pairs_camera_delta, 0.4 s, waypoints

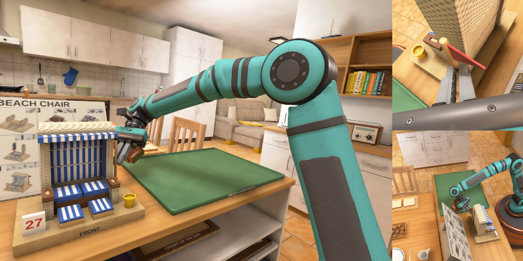R -243 94 650, -19 75 -63, -98 -12 16, 7. Base. Camera 1136, 9 -98 -18

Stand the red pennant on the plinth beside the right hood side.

position x=+5 y=-12 z=-5 rotation rx=-1.0 ry=+17.0 rz=+3.2 grip=-6
